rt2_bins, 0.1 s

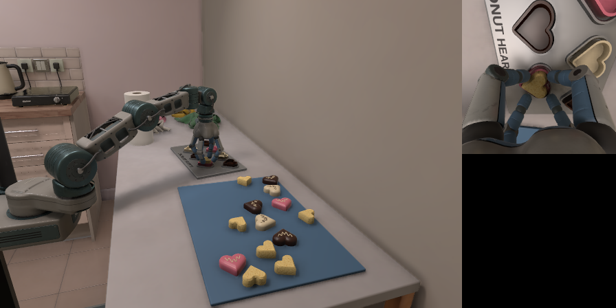R 666 164 46, 0 0 -100, 80 -60 0, 48, tips 0 -34 157, 33 0 157, 0 33 157, -33 0 157. Base. Camera 394 -1010 517, 29 89 -35, 95 -30 1

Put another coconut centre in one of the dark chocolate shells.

0 129 127 134 128 127 129 179 128 128 128 128 128 128 128 128 128 128 128 128 128 128 128
